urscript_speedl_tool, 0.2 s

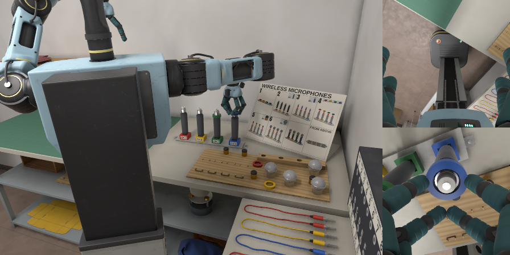R 169 478 1237, 0 100 0, 75 0 -66, 34, tips 18 -25 131, 19 26 131, -19 8 126, -19 -8 126. L -342 103 1158, 0 100 0, 99 0 14, 112, tips 19 66 131, 19 -66 131, -19 -66 131, -19 66 131. Base. Camera 1441, -3 40 91, 100 6 0

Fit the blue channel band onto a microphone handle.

speedl(in_tool([-0.006, -0.002, 0.016, 0.00, 0.00, 0.00]), a=5) # right
rq_move(210) # right
set_thumb([0.000, 0.000, 0.000]) # right
set_index([0.000, 0.000, 0.000]) # right
set_middle([0.000, 0.000, 0.000]) # right
set_ring([0.000, 0.000, 0.000]) # right
speedl(in_tool([0.000, 0.000, 0.000, 0.00, 0.00, 0.00]), a=5) # left
rq_move(0) # left
set_thumb([0.000, 0.000, 0.000]) # left
set_index([0.000, 0.000, 0.000]) # left
set_middle([0.000, 0.000, 0.000]) # left
set_ring([0.000, 0.000, 0.000]) # left
set_base([0.000, 0.000, 0.00])
